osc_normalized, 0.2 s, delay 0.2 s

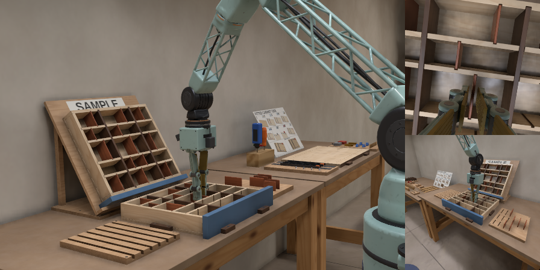R 801 -241 65, 0 0 -100, 2 -100 0, 16. Camera -177 1108 477, 58 -81 -12, -82 -58 -2

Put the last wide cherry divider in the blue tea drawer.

[0.014, -0.083, 0.065, 0.000, 0.000, 0.000, 0.82]
